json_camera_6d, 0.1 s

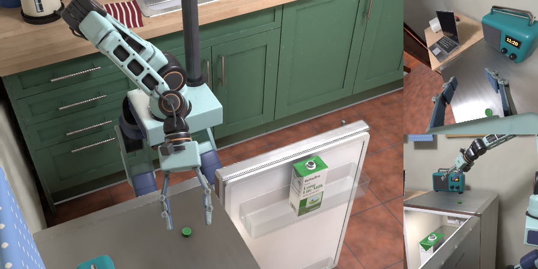R -32 203 1226, 14 98 -13, -99 14 4, 80. Camera 1987, -4 -73 -68
{"arm": {"position": [-0.032, 0.203, 1.226], "rotation": [-0.054, -0.120, -0.991, -0.989, 0.142, 0.037], "gripper": 0.080}}

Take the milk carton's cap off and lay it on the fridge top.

{"done": true}
